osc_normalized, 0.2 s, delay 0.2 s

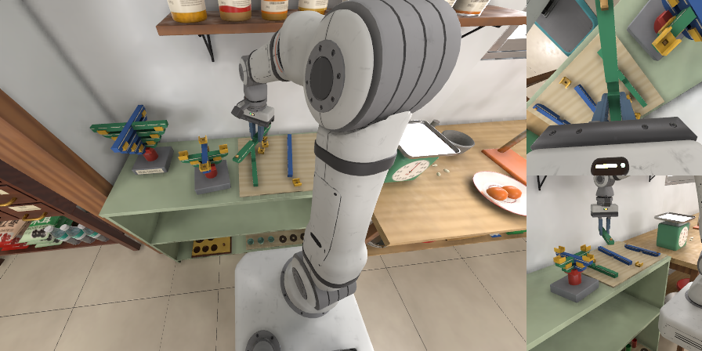R 510 109 195, 1 0 -100, 58 81 0, 19. Base. Camera -1 142 610, 62 -7 -78, -11 -99 0

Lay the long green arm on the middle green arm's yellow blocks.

[-0.041, 0.155, 0.060, 0.004, -0.003, -0.221, 1.00, 0.000, 0.000, 0.000]
